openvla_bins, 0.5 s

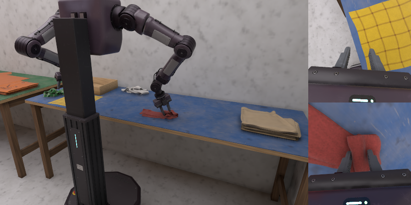R 85 66 1412, 34 83 45, 87 -46 19, 35. L -663 -113 1512, -38 73 57, 71 -16 68, 43. Base. Camera 576, 0 -94 -35

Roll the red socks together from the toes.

128 127 128 126 127 130 65 128 128 128 128 128 128 100 128 128 128
